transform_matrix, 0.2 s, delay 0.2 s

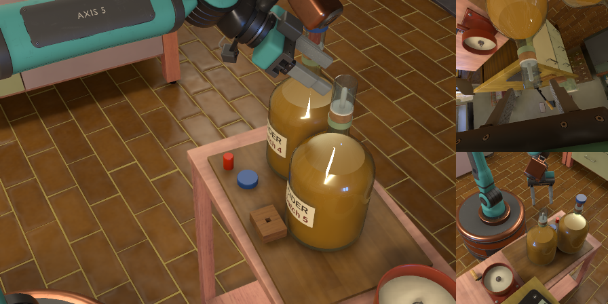R 630 -202 387, 52 -63 -58, 77 64 0, 61. Camera 9 -686 975, 46 54 -70, 75 -66 -1
matrix: -0.369 0.768 0.523 0.630 0.442 0.640 -0.628 -0.202 -0.818 -0.001 -0.576 0.387; gripper: 0.061

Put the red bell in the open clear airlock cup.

matrix: -0.368 0.852 0.373 0.623 0.594 0.524 -0.611 -0.143 -0.715 -0.003 -0.699 0.326; gripper: 0.045
